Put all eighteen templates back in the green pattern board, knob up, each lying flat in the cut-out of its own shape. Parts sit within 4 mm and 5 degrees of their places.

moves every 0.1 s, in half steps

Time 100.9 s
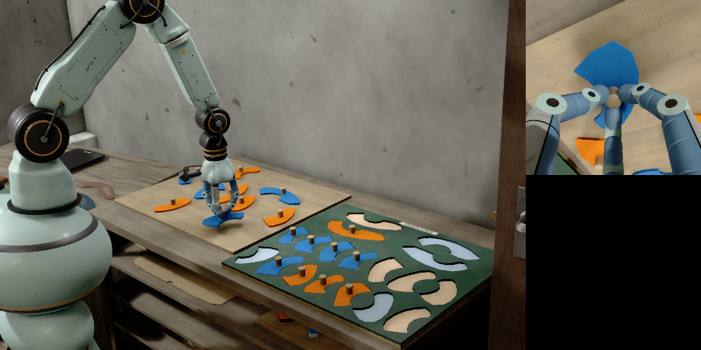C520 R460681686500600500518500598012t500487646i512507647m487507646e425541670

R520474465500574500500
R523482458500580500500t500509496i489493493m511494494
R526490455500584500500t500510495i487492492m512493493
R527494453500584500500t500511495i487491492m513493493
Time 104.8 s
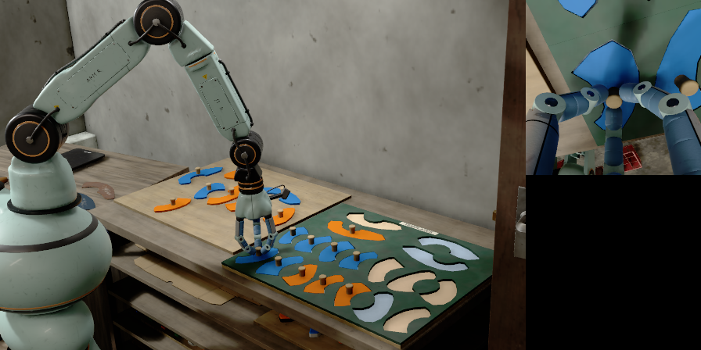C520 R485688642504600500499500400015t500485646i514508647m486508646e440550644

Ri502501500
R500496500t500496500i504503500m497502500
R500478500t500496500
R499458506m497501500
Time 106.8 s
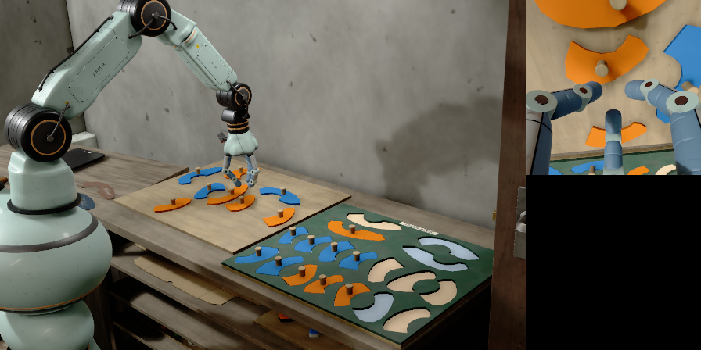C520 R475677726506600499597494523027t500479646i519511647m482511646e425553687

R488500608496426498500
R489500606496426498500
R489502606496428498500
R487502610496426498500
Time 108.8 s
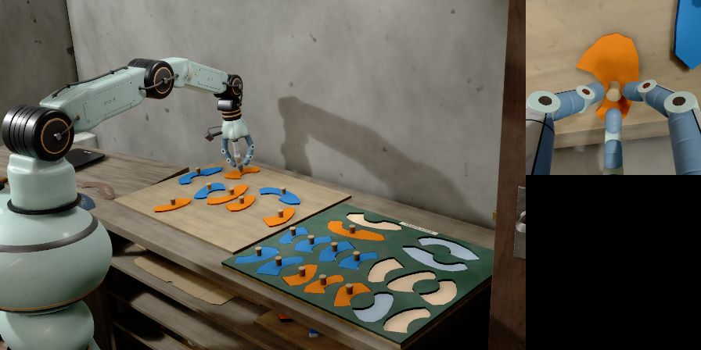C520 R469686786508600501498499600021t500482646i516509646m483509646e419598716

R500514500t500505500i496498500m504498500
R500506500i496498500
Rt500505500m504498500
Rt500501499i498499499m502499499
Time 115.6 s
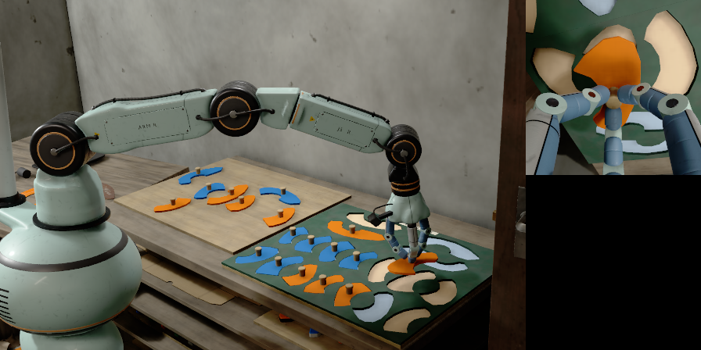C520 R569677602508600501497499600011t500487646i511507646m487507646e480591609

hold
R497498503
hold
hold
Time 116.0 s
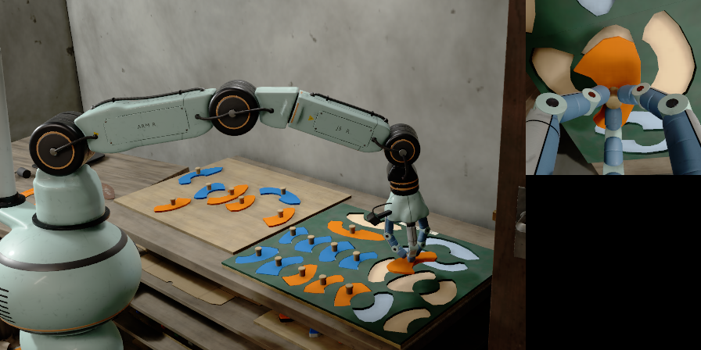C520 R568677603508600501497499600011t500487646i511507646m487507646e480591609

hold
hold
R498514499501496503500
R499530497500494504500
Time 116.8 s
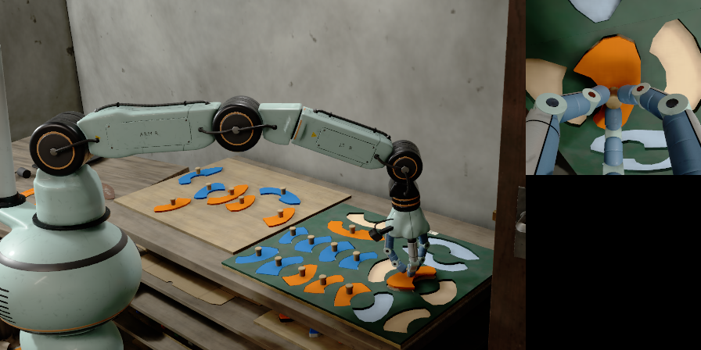C520 R568686602506600502494498600011t500487646i511507646m487507646e481600608

R500516500
R500512500
R500506500
hold
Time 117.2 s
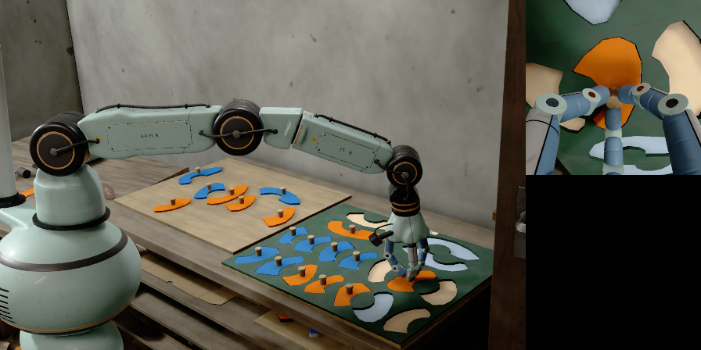C520 R568688602506600502494498600011t500487646i511507646m487507646e481602608

hold
hold
hold
R499500502
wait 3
Rt500504498i494496497m506496497
Rt500499500i499500500m501500500
Rt500498500i502501500m498501500
Rt500498500i502501500
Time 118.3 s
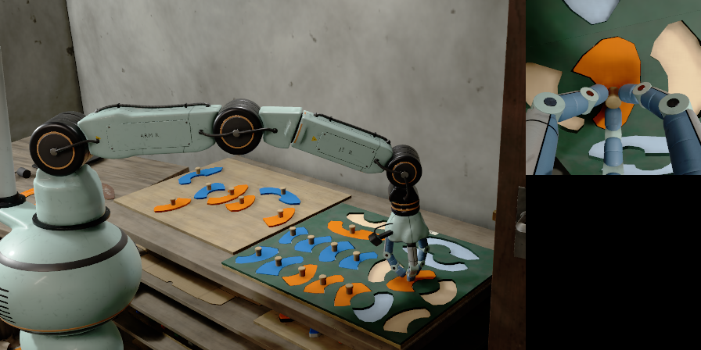C520 R568688602506600502494498600016t500485646i513508646m485508646e481601608

hold
hold
R502490501t500496500i504502500m496502500
R500470500t500495500
R489454515i504502500
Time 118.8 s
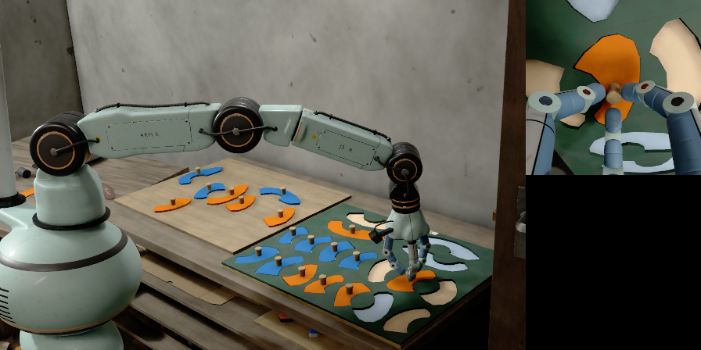C520 R568685602506600502494498600022t500481646i516509646m483510646e481599608

R471450542499498502500m499501501
R454458565499494502500
R442478579499492502500
R437492584499490502500
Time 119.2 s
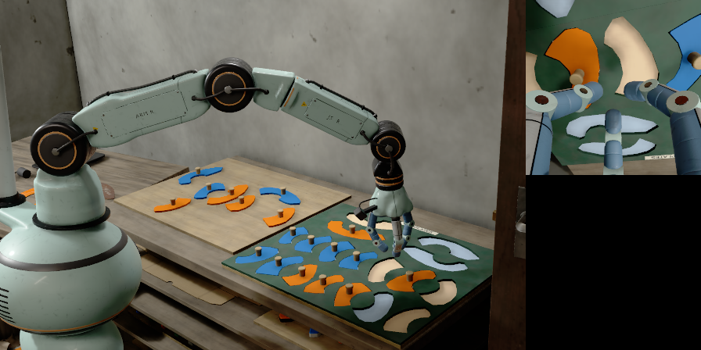C520 R559677615506600502491499600026t500479646i518510646m481511647e477578615

R438498589498490504500
R438498589498488504500
R439500585499488502500
R437500584501488503500
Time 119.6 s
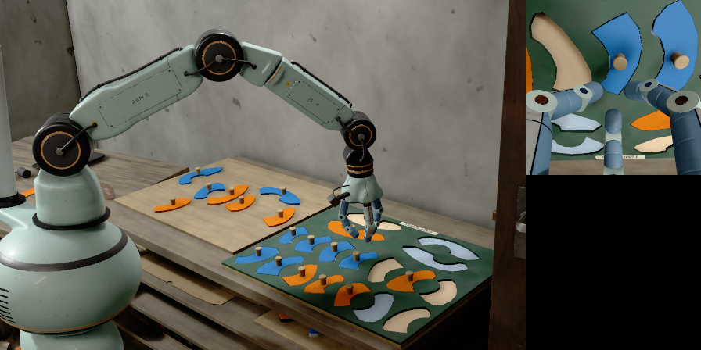C520 R546677634505600501482500598026t500479646i518510646m482511647e471566626

R437500586500488504500
R438500587498488504500
R438500587499488502500
R438500587501488503500
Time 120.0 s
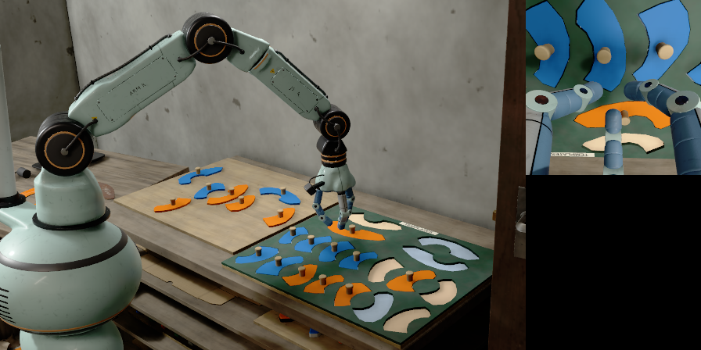C520 R532677652503600500474500596026t500479646i518510646m482511647e465559637

R438500587500488504500
R438500587498488504500
R439500585499488502500
R438500587501488503500
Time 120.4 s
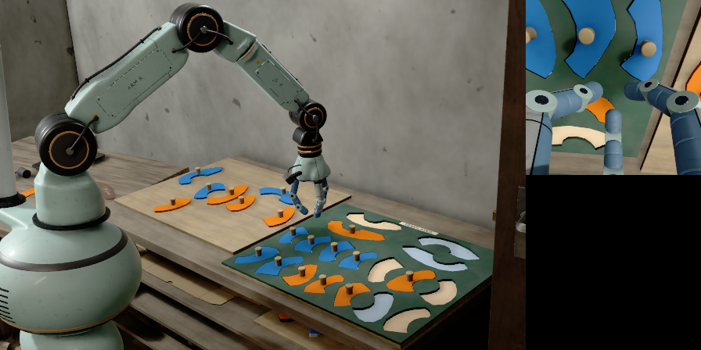C520 R518677671502600500465501594026t500479646i518510646m482511647e459555647

R437500584501490503500
R439502585499490502500
R440504583499490502500
R449508572501490503500
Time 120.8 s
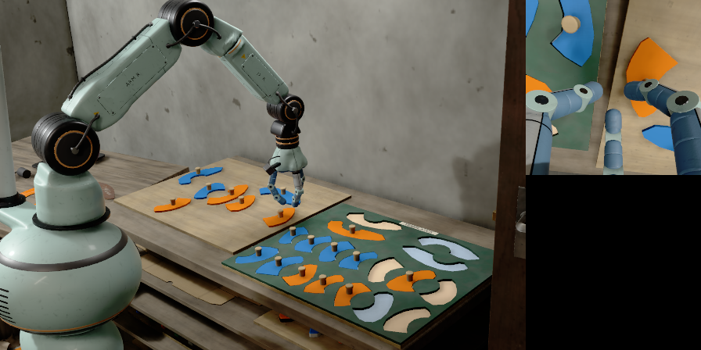C520 R505677690501600499458501591026t500479646i518510646m482511647e452554657

R463512551501494503500
R478512530
R493508512
R498502504
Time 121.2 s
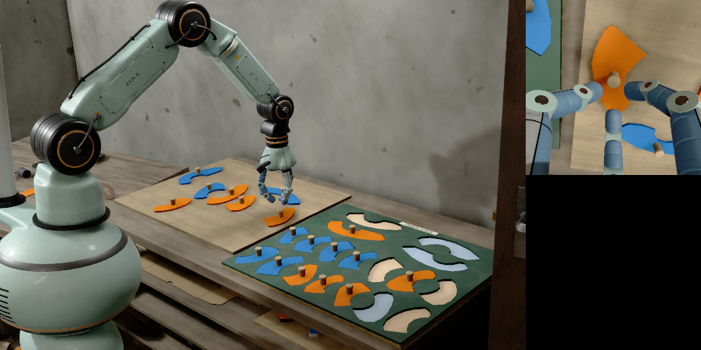C520 R499680697500600499455500589026t500479646i518510646m482511647e450555661

hold
hold
R498512495500496500500
R496522494500494500500
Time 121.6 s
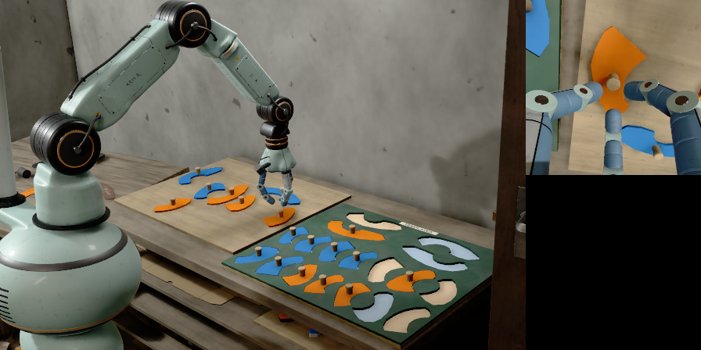C520 R499681697499600500454500589026t500479646i518510646m482511647e451555662

R497528497
R499530497t500504501i496498501m505497500
R500526500
R500520500t500504500i496498500m505497500
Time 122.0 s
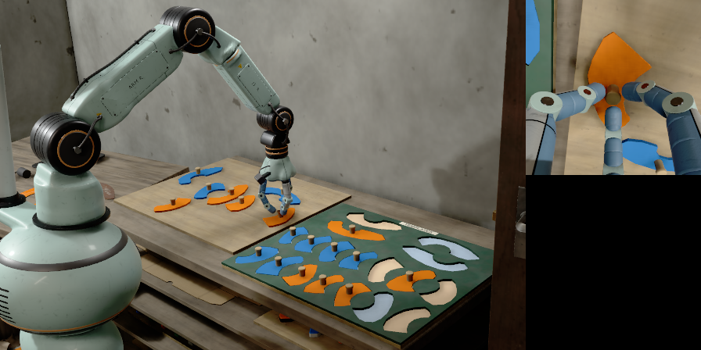C520 R499687696499600500453500588019t500483647i515509647m485508647e453559663

R500510500t500506500i495497500m505497500
Rt500506500i495497500m505497500
Rt500501500i495497500m501500500
Rt500503498i495498497m505497497
Rt500508496i491495494m510494494
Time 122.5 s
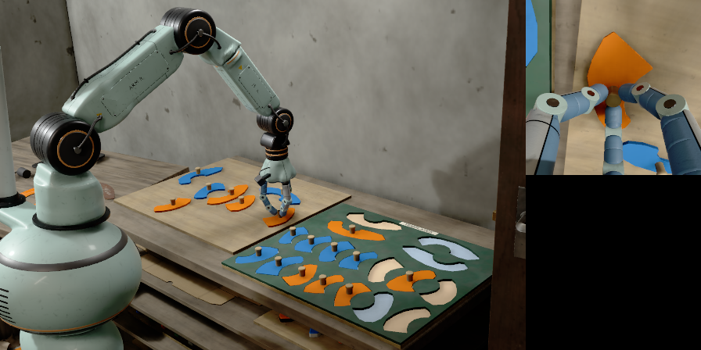C520 R499688696499600500453500588013t500485647i512507647m487507647e453560663

Rt500511495i488493492m514492492
R500498500t500508496i491495494m511494494
R500486500
R503470499500502500500
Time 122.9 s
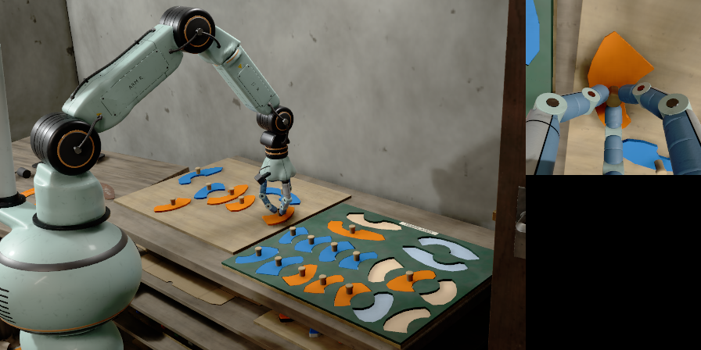C520 R499686696500600500453500588012t500486647i512507646m488507647e452559663

R511458485500510500500
R522454468500522500500
R536462452500542500500
R544476438500560500500
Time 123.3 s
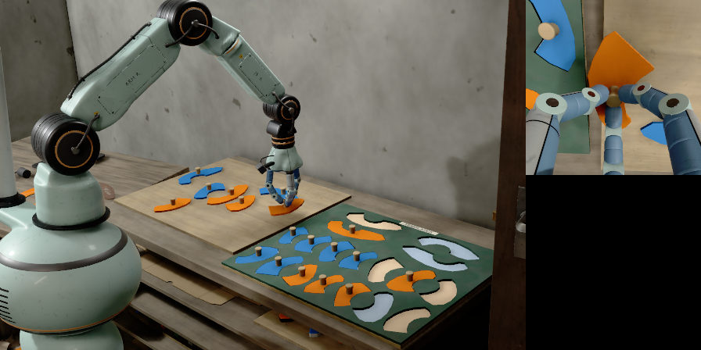C520 R504677688500600500475500597012t500486647i512507646m488507647e452553657

R549490432500574500500
R551498428500582500500t500509496i489494495m511493494
R551500428500584500500t500510495i488493493m513492492
R553498429498584499500t500511495i487492493m514491492
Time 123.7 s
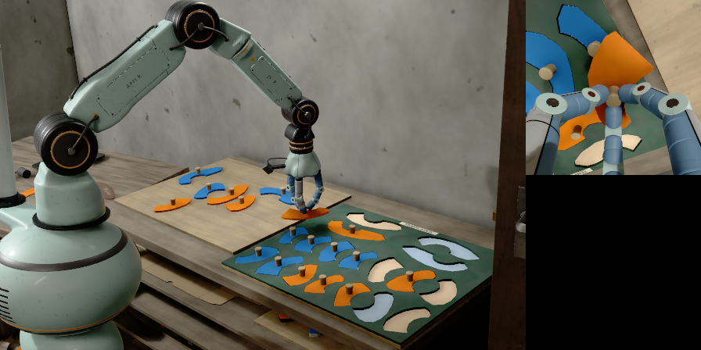C520 R514676675499600500528500596011t500486646i512507646m488507647e457554649

R550500430498582499500
R550500430500584500500m514492492
R551500428500584500500
R553500429499584497500
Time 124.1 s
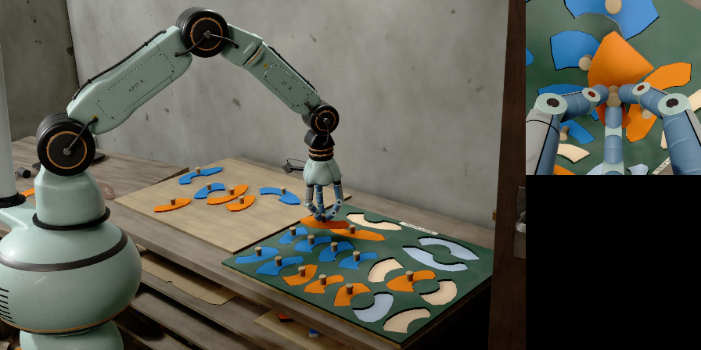C520 R525676660499600500579500561011t500487647i512507646m489507647e463557641

R549500432499584497500
R550500430500584500500
R550500430500582500500
R551500428501584498500
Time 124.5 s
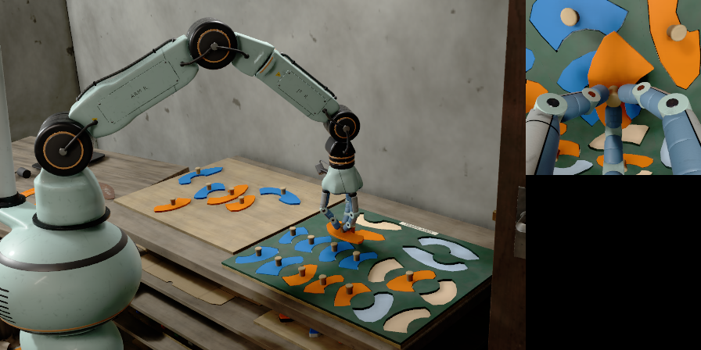C520 R538676643499600500600501495011t500487647i512507646m489507647e468562633

R550500430499584497500
R550500430498584499500
R550502430500584500500
R550504430501582498500
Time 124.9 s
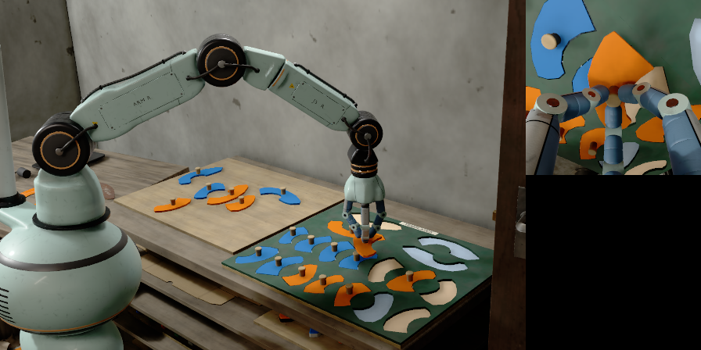C520 R549677627499600500577501437011t500487647i512507646m489507647e473569624

R545512437501572498500
R539518445500558500500
R527526464498538499500
R512528483499518497500
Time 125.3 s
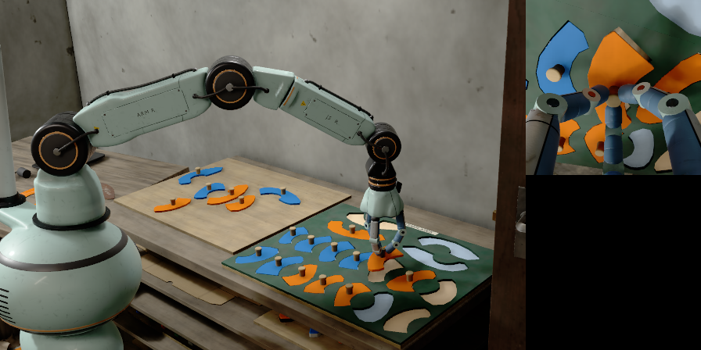C520 R556681617500600500549500413011t500487647i512507646m489507647e477580618

R504518495499506497500
hold
R500500500500500500500
hold
R500502500
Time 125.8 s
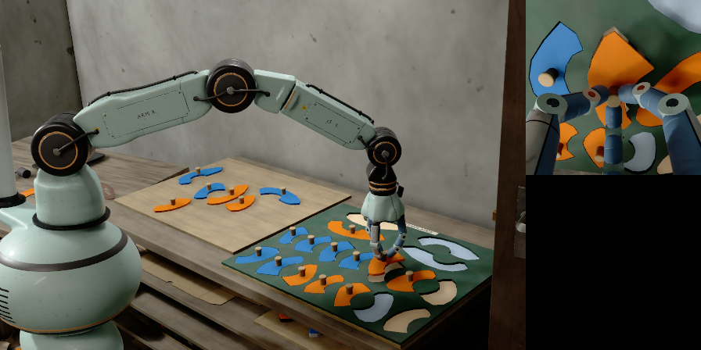C520 R556683617500600500548500412011t500487647i512507646m489507647e478582617

R499508502501500503500
R499516502500502504500
R500520500
R500518500
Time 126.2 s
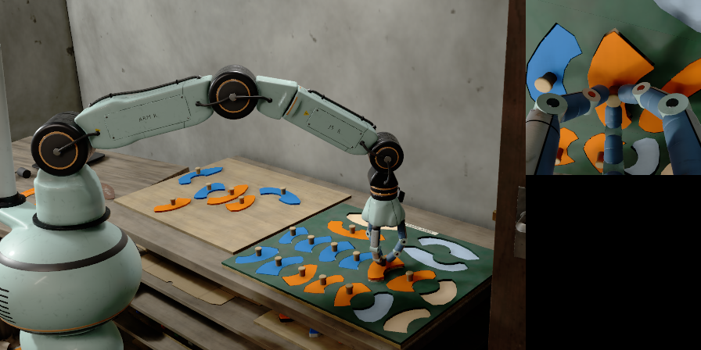C520 R556686617498600500547501412011t500487647i512507646m489507647e479585617

R500514500
R500510500
R500508500
hold
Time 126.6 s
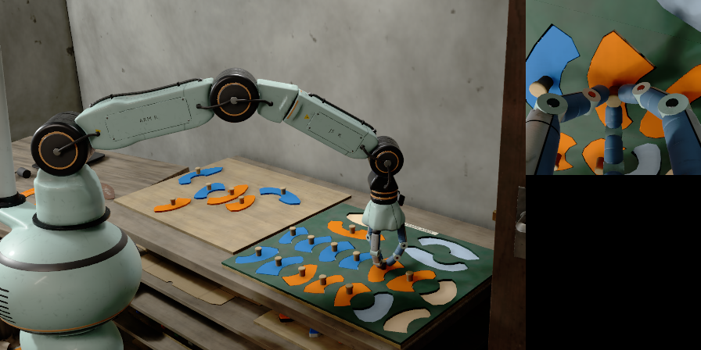C520 R556688617498600500547501412011t500487646i512507646m489507647e479587617

hold
Rt500508496i489495494m510493494
Rt500503498i496498498m503498498
Rt500499500i501500500m499501500
Rt500497500i503501500m498502500
Rt500496500i503502500m497502500
hold
Ri501501500
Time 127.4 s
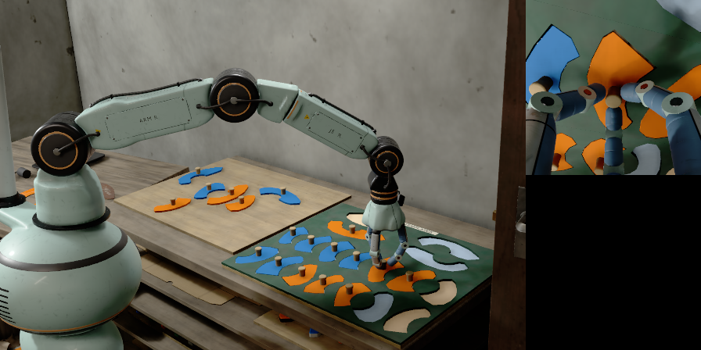C520 R556688617498600500547501412020t500482647i516509647m485509647e479587617

Rm499500500
R500496500t500497500i503502500m497501500
R500476500
R495456507
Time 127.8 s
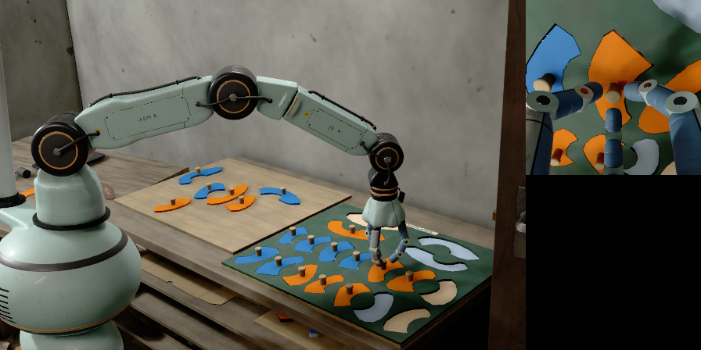C520 R556684617498600500547501412025t500479647i518511647m483510647e479585617

R476450531
R452456560
R437472580
R430488585
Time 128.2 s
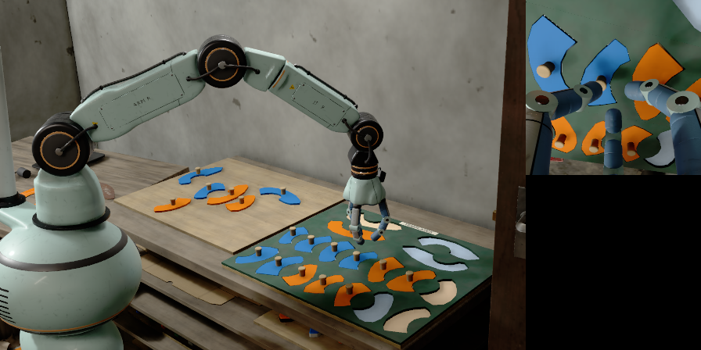C520 R545677631499600500547500412026t500479647i519511647m482510647e473570624

R430498585
R431498588502498501500
R431500588
R430500587
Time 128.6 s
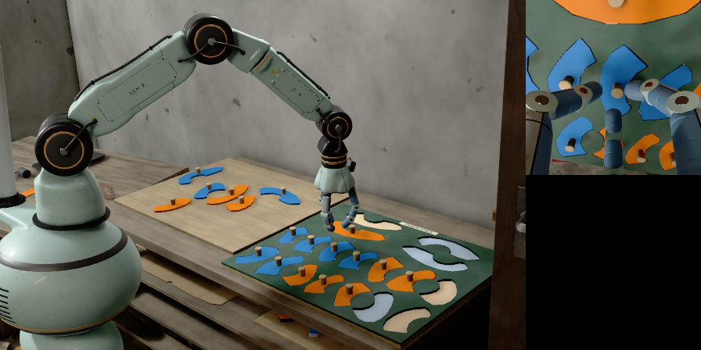C520 R530677650499600500548501412026t500479647i519511647m482510647e466560634

R429500589
R431500588
R429500589
R430500585
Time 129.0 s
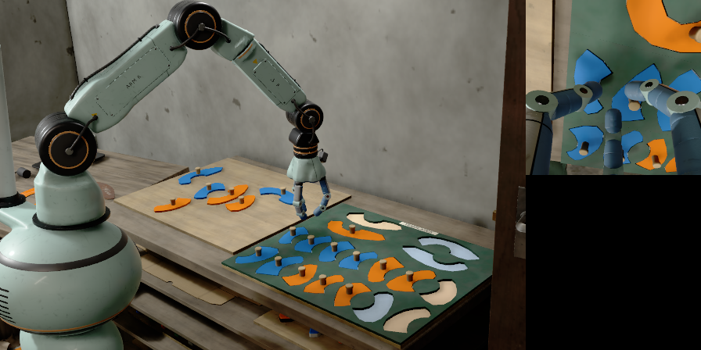C520 R514677669499600500548501412026t500479647i519511647m482510647e459553645

R430500587500500500500
R429500589
R430500587
R429500589
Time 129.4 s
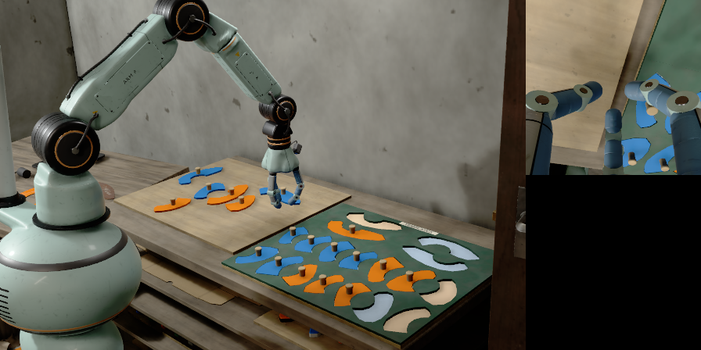C520 R499677688499600500548500412026t500479647i519511647m482510647e451550655

R432500586502498501500
R431500588
R430500587
R430502585500500500500
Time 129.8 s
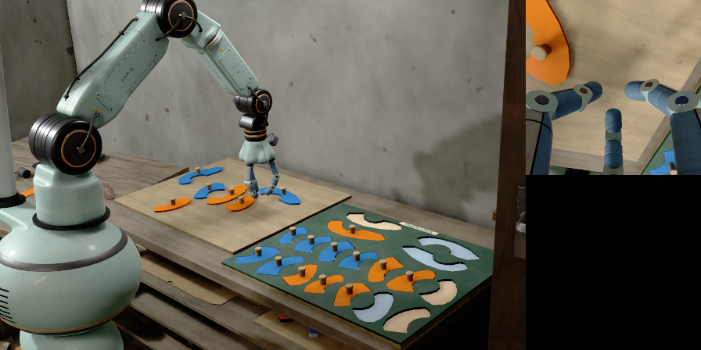C520 R483677707499600500548500412026t500479647i519511647m482510647e443550665

R430502587
R429500589
R430500587
R432500586
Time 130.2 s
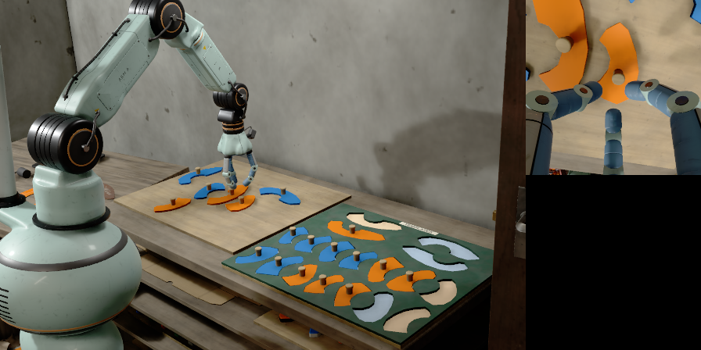C520 R468677726500600499548500412026t500479647i519511647m482510647e434552675

R430500587
R430500587
R431502588
R435506581500498500500
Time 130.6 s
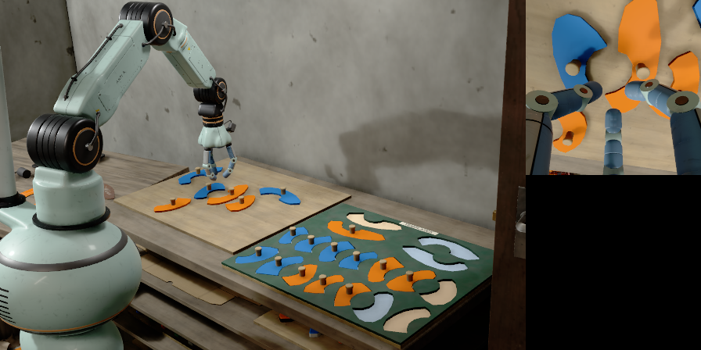C520 R453677745500600499548499413026t500479647i519511647m482510647e426557685

R449512563
R466514544
R482510523502500501500
hold
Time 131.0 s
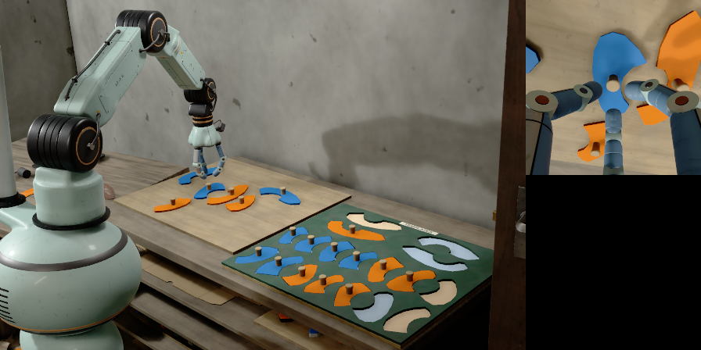C520 R446679753500600499549499413026t500479647i519511647m482510647e422563690

hold
hold
R498522499500498500500
R499542497500496500500t500505500i496497500m505497500
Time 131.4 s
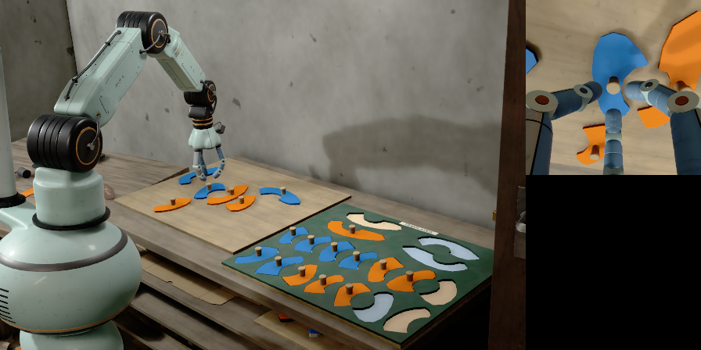C520 R446683753500600499550500413026t500479647i519511647m482510647e422563691

R499544497
R500528500t500505500i495497500m505497500
R500514500t500505500i495497500m505497500
Rt500505500i495497500m505497500
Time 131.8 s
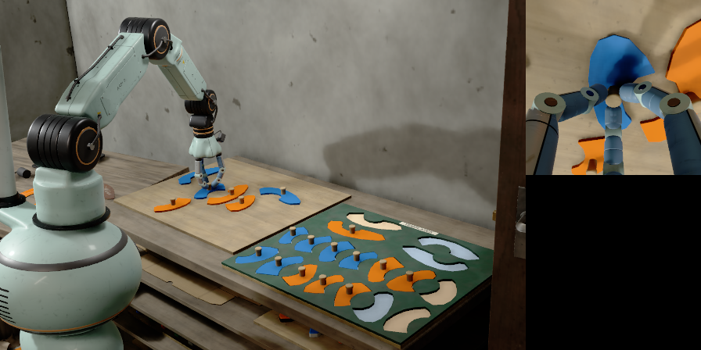C520 R446688753500600500550500414014t500485647i514508647m487507647e423567693

Rt500501499i499500499m502499499
Rt500504497i494497496m507496496
Rt500508495i489494493m511493492
Rt500511495i486492492m514492491
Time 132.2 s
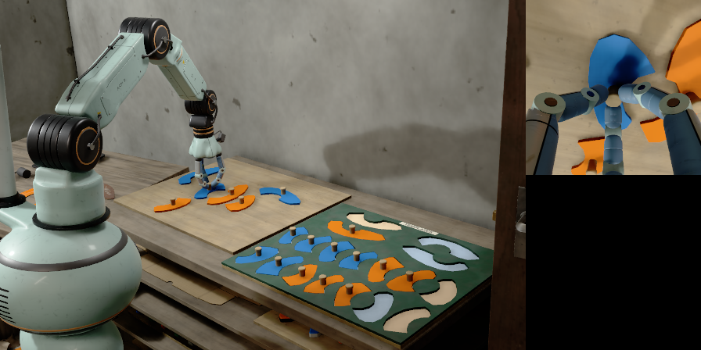C520 R446688753500600500550500414012t500486646i513507646m489506646e423567693

R500496500
R500478500m513493493
R505458493500498500500
R519450467500492500500t500507497i491495495m509495495
